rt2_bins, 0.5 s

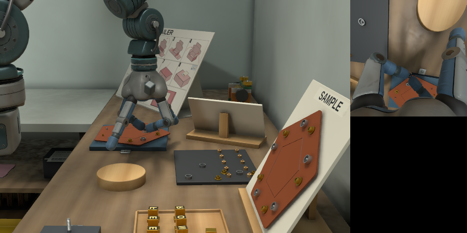R 448 -64 50, 0 0 -100, -49 87 -1, 5, tips 0 -12 128, 120 0 142, 0 13 127, -120 0 142. Base. Camera 81 -976 358, 42 87 -26, 90 -44 0

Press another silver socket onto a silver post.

0 111 217 127 129 128 145 249 128 128 128 128 128 128 128 128 128 128 128 128 128 128 128
